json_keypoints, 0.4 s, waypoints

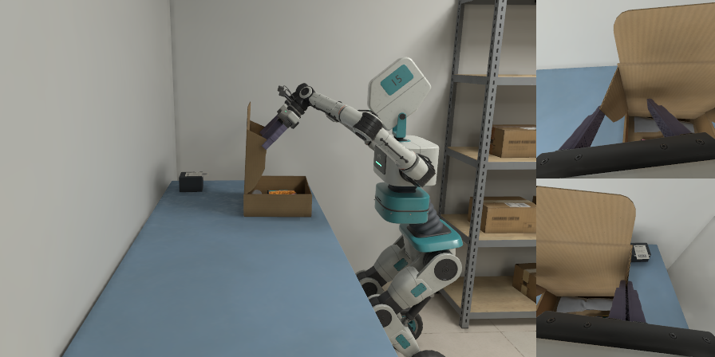R 649 -138 304, 70 -11 -71, -15 -99 -1, 2. L 650 143 300, 69 11 -71, 16 -99 1, 94. Base. Camera 667 2005 611, -2 -97 -24, -100 2 0
{"right": {"points": [565.0, -125.3, 389.3, 650.5, -126.9, 304.5, 647.0, -149.0, 304.3]}, "left": {"points": [567.5, 130.2, 385.3, 659.8, 87.0, 300.0, 641.1, 199.3, 299.1]}, "base": [0.0, 0.0, 0.000]}

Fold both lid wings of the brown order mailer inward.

{"right": {"points": [565.3, -125.0, 388.4, 651.2, -125.6, 303.8, 647.5, -149.4, 303.6]}, "left": {"points": [566.1, 129.6, 387.4, 657.7, 90.4, 302.1, 640.4, 194.9, 301.2]}}
